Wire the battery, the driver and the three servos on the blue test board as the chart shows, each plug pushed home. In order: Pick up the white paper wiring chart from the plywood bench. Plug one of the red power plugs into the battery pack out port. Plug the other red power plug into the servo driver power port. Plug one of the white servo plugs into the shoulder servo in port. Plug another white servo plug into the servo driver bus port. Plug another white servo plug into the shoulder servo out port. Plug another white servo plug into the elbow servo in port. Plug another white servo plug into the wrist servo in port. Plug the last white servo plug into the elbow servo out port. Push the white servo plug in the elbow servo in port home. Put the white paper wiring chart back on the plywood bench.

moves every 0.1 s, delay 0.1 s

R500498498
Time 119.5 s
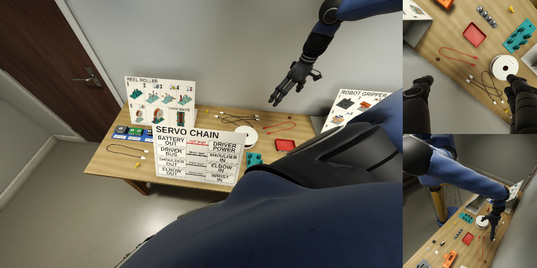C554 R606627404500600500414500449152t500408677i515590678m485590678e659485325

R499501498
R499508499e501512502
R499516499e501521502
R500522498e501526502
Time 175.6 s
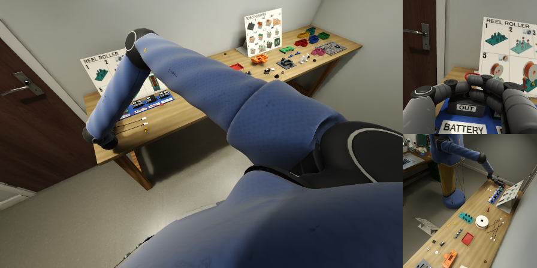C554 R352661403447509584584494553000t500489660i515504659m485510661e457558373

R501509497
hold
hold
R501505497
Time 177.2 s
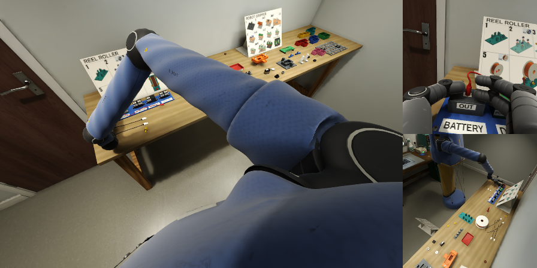C554 R353661402447509584584494554017t500480659i515519660m485519660e458558373

hold
R504497493t500493500i500507500m500507500
R508495486
R512493479
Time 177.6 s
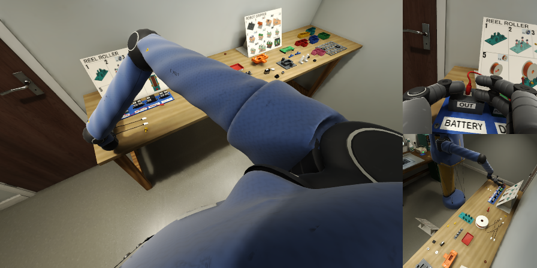C554 R354661401447509584584494554022t500477659i515522660m485521660e459558374

R515490476
R519479478499500500500
R524471487497500499500
R536475507493500497500
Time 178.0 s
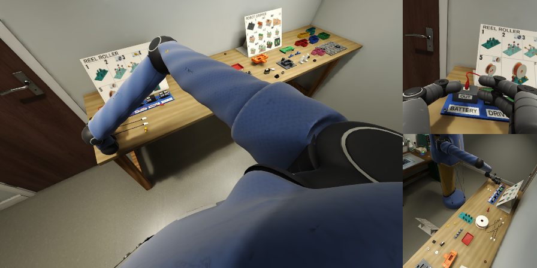C554 R361654392447512584584495554030t500473659i515526660m485525660e470566381

R548484524488500494500e546455530
R551490532483501491500e551439530
R548494530478501489500e554435526
R548495530474502487500
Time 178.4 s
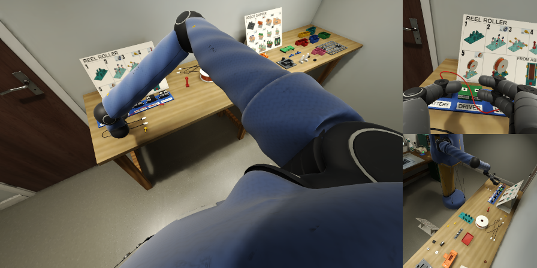C554 R380649403450534580584497554030t500473659i515526660m485526660e491554395

R550495531472502486500
R551494533471502485500
R552495534470502485500e568473511
R552496535470502485500e559481507
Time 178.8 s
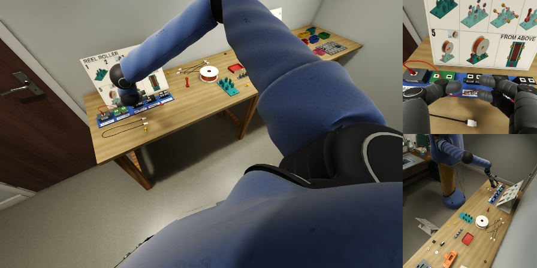C554 R402649416463570561585500552030t500473659i515526660m485526660e518533403

R552495535470502484500e544485503
R551499535470502483500
R551507535470503483500
R544516530473503485500
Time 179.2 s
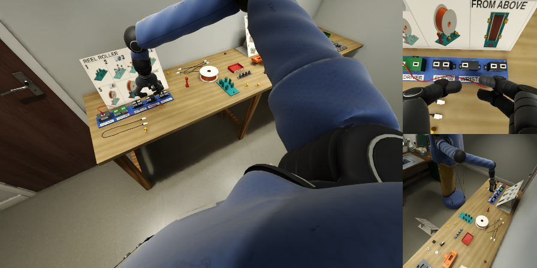C554 R424649431484595526587501549030t500473659i515526660m485526660e537526405

R529522520480503489500
R514523510488502492500
R505517502494501495500
R502509499
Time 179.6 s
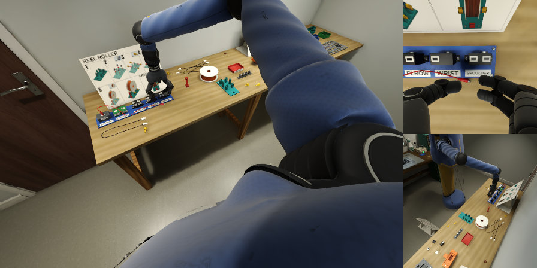C554 R435659438499600501589501546030t500473659i515526660m485526660e534532405

hold
hold
hold
hold
